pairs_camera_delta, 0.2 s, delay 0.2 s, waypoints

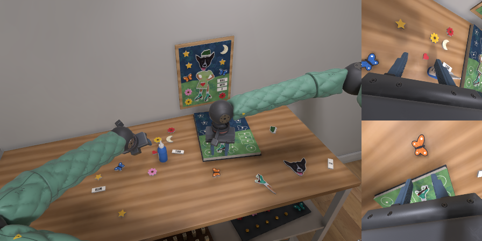R 160 130 1061, 7 77 63, -99 -3 14, 44. L -165 108 1082, 19 21 96, 92 -37 -10, 62. Base. Camera 835, -7 -78 -63

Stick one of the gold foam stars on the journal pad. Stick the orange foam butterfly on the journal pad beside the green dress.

R: position x=-7 y=+15 z=-17 rotation rx=+0.1 ry=+2.1 rz=+1.8 | L: position x=-24 y=-13 z=+35 rotation rx=-13.7 ry=-4.6 rz=-6.0 | base forward=+0 left=+0 turn_left=+0.0
